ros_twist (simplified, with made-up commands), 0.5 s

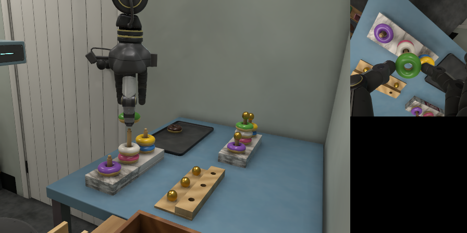R 700 4 165, -2 5 -100, -39 92 5, 47, tips 0 -37 175, 30 108 169, 0 34 177, -30 108 170. Camera 1001 -639 367, -26 92 -28, 96 28 5

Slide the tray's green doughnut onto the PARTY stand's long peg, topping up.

twist: {linear: {x: 0.000, y: -0.007, z: -0.006}, angular: {x: -0.01, y: -0.01, z: 0.01}}
gripper: {position: 0.032}
thumb: {thumb_x: 0.000, thumb_y: 0.000, thumb_z: 0.000}
index: {index_x: 0.000, index_y: 0.000, index_z: 0.000}
middle: {middle_x: 0.000, middle_y: 0.000, middle_z: 0.000}
ring: {ring_x: 0.000, ring_y: 0.000, ring_z: 0.000}
